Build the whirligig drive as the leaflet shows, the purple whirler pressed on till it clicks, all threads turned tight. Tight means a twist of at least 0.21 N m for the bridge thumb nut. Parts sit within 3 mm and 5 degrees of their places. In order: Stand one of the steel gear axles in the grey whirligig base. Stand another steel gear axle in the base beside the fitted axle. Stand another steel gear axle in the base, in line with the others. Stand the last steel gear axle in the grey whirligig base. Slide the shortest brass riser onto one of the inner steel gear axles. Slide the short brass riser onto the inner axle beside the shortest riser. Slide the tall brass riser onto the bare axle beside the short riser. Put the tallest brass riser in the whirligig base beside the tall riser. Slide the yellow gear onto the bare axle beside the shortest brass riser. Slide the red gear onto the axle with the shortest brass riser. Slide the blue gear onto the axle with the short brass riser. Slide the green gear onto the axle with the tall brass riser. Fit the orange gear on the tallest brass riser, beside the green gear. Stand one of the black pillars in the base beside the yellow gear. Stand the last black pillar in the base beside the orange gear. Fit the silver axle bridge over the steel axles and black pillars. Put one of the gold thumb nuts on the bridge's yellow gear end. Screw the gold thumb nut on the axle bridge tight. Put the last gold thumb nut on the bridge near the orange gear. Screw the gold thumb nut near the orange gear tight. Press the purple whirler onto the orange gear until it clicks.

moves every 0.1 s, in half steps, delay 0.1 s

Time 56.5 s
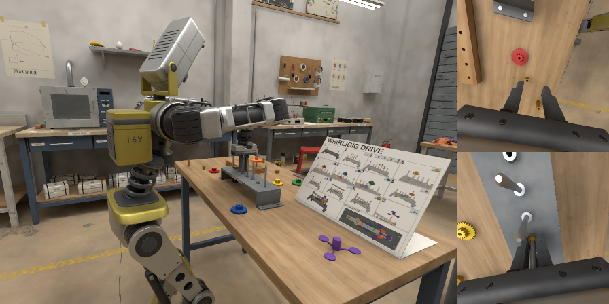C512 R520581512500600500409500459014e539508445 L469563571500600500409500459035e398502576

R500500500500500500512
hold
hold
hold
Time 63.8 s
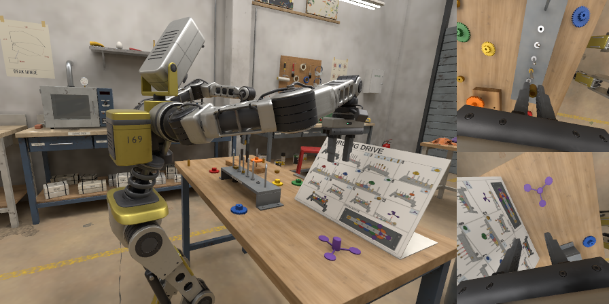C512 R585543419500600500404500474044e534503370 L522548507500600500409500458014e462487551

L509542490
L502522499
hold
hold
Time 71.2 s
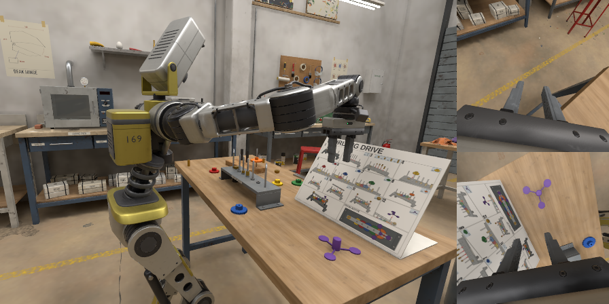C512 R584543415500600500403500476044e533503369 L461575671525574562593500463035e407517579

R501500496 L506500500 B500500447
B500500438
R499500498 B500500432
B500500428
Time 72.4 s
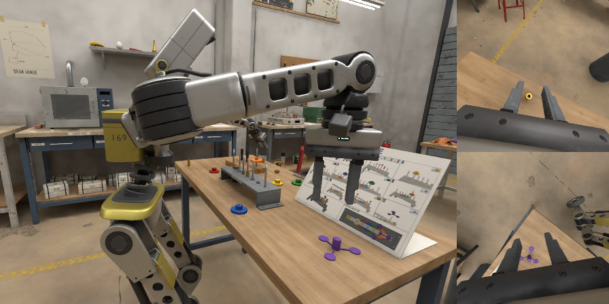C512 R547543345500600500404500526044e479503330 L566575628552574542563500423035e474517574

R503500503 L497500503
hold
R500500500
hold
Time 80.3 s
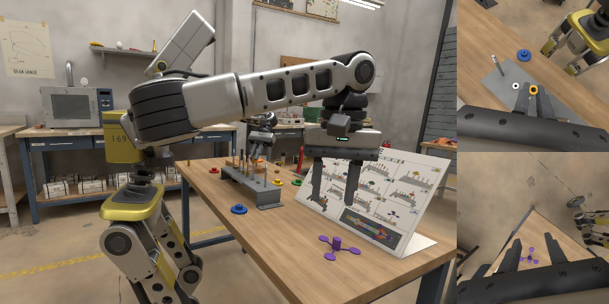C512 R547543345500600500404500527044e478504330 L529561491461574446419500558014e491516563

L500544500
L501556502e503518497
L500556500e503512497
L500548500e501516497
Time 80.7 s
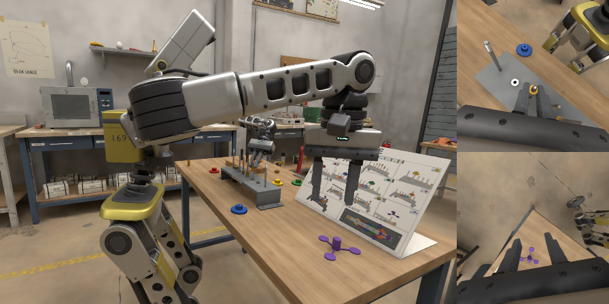C512 R547542345500600500404500527044e478504329 L529571491461574446419500558014e492519562

L500536500e503512497
L500522500e503508497
L500510500
hold
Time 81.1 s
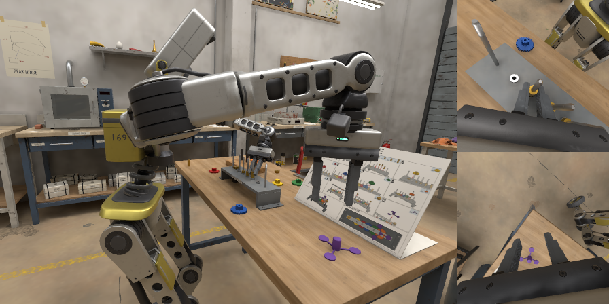C512 R547543345500600500404500527044e478503329 L529578491461574446419500558014e492522561

hold
L500502500500500500512
hold
L500500500
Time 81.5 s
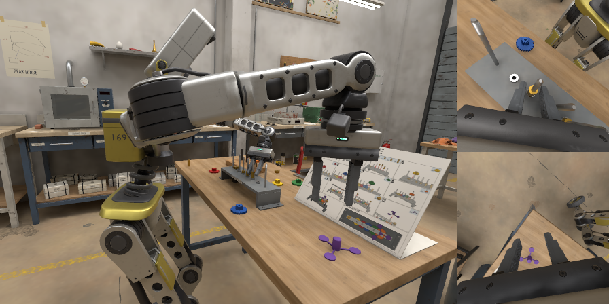C512 R547543345500600500404500527044e478503329 L529578491461574446419500558026e492522561

hold
L500490500
L500476500
L500454500
L500428500
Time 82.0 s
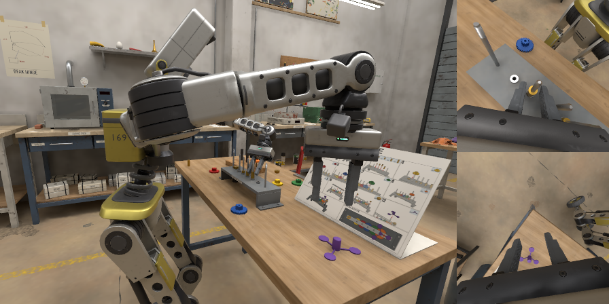C512 R547543345500600500404500527044e478503329 L529576491461574446419500558026e492521562

L502408510
L501398527
L503420556506494498503e473462520
L507462591513486495500e460470529
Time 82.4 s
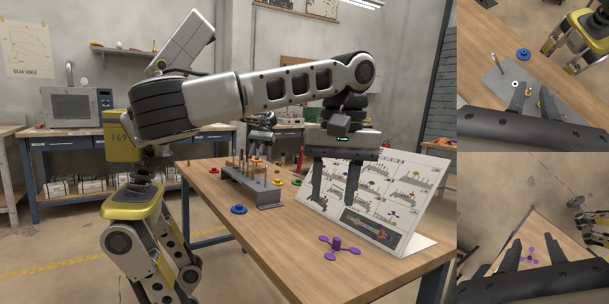C512 R547543345500600500404500527044e478503329 L529557494461575446419500558026e490515564

L508500612517480494503
L509524618517480494500
L509534618517482494500
L510536616515482495500
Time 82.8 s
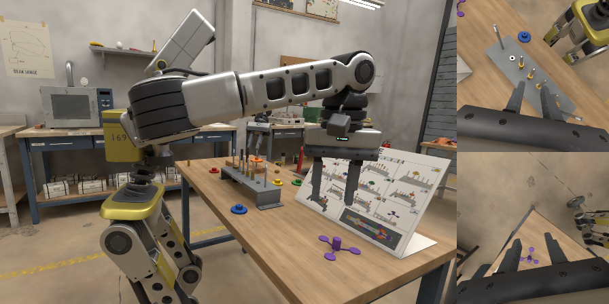C512 R547543345500600500404500527044e478503329 L531555516472582450412498547030e479511571

L510534616514482493504
L510534617514482493500
L508538605512484493500
L507548585509486495500
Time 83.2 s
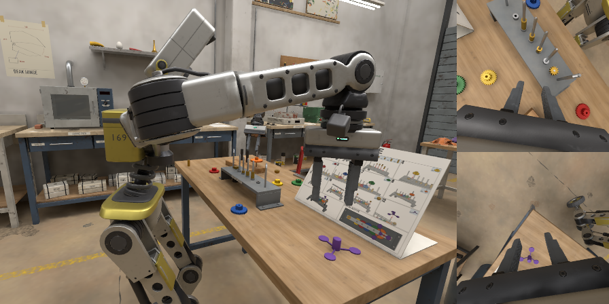C512 R547543345500600500404500527044e478503329 L533562542483588456406498534034e471514575

L505550556507490495500
Re500502500 L501542527e496502501
L501526508
L502510499
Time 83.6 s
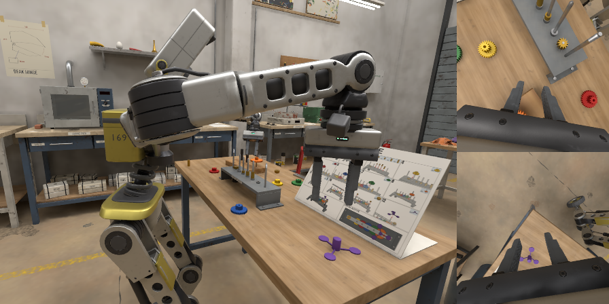C512 R547543345500600500404500527044e478503329 L534571555488590459404500527034e468516577

hold
hold
L500500500
B500500503
B500500511
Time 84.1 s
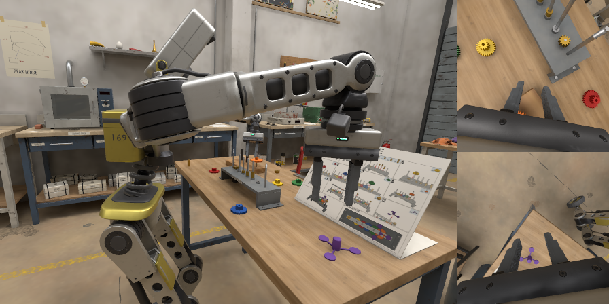C512 R547543345500600500404500527044e478504329 L534573555489591459404500527034e468516576

B500500523
R501500502 L498500501 B500500535
B500500546
R501500502 L499500503 B500500556
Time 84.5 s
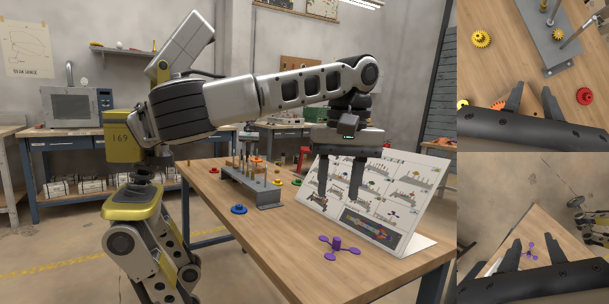C512 R552543351500600500402500522044e486504333 L529573560490591459403500522034e460516579

R501500502 B500500564
B500500570
R501500502 L498500501 B500500573
B500500575
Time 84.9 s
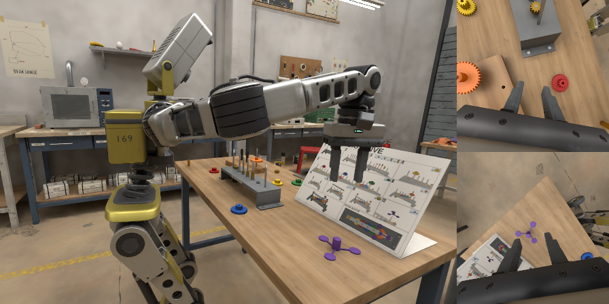C512 R570543378500600500400500502044e507503345 L504573578499591458400500502034e435516582

B500500576
B500500574
B500500569
B500500563
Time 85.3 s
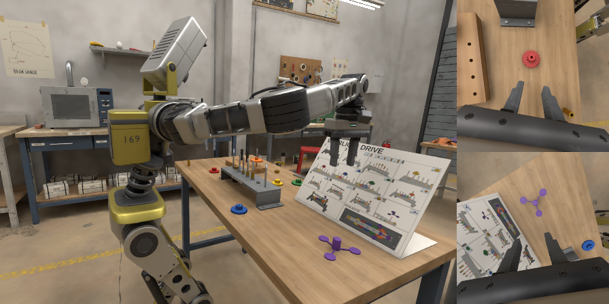C512 R583543412500600500402500479044e530503366 L473573591509591459402500479034e405516579

B500500556
L502500499 B500500547
B500500536
R501500497 L502500499 B500500524
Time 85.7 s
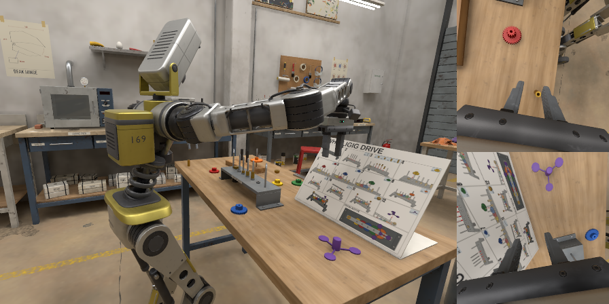C512 R587543439500600500407500462044e543503384 L448573596516591461407500462034e383516572

L502500499 B500500512
R501500496 L504500499
hold
L500500500
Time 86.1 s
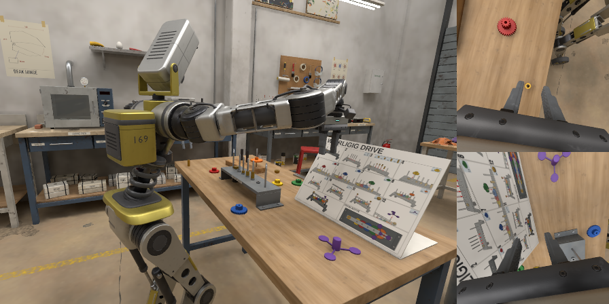C512 R588543445500600500409500458044e546504389 L441573597518591462409500458034e378516570

hold
hold
hold
L504516499
L508530499500502500500
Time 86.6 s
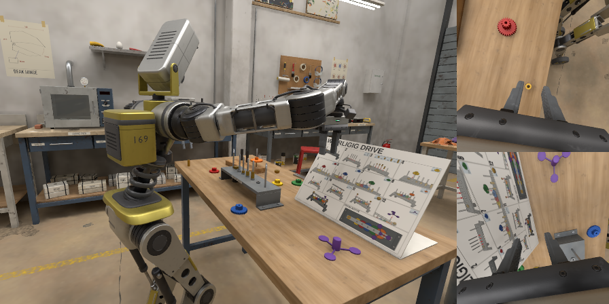C512 R588543445500600500409500458044e546504389 L441574597518591462409500458034e378516570

L506536500
L502534499
L500520500
L500506500
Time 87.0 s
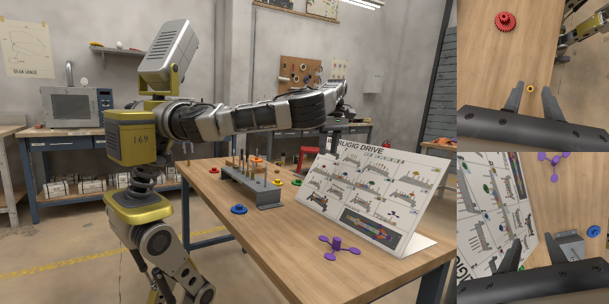C512 R588543445500600500409500458044e546504389 L443581596517591461409500459034e380518571

hold
hold
L503514501
L503528501
L502544499
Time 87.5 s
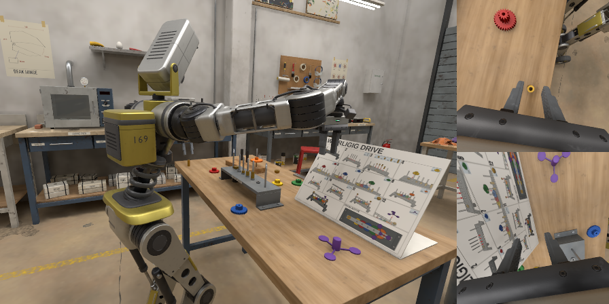C512 R588543445500600500409500458044e546504389 L443583597517591461409500459034e380518571

L502550499
L500542500
L500530500
L500522500
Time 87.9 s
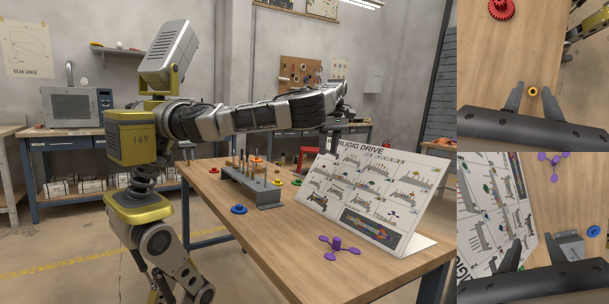C512 R588543445500600500409500458044e546504389 L443593596517591461409500459034e382521571

L501516502
L500508500
L500502500
hold
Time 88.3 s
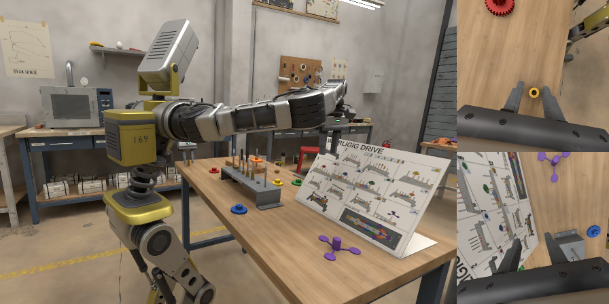C512 R588543445500600500409500458044e546504389 L443596596517591461409500459034e383523572

L500500500500500500466
hold
hold
hold
